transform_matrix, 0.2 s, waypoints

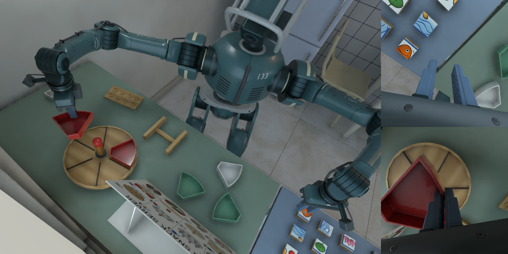R 413 -529 232, 1 0 -100, -87 -49 0, 4. L 500 278 180, 1 -1 -100, 11 -99 1, 24. Base. Camera 831 -128 870, -61 -2 -79, -22 97 14
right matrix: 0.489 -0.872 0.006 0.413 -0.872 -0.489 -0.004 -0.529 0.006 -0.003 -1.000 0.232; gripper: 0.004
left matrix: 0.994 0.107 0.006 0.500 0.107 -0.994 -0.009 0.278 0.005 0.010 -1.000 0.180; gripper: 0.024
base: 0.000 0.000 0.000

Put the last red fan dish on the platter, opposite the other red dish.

right matrix: 0.489 -0.872 0.010 0.412 -0.873 -0.489 -0.002 -0.529 0.006 -0.008 -1.000 0.232; gripper: 0.000
left matrix: 0.994 0.107 0.006 0.500 0.107 -0.994 -0.007 0.277 0.005 0.008 -1.000 0.181
base: 0.001 0.002 0.027
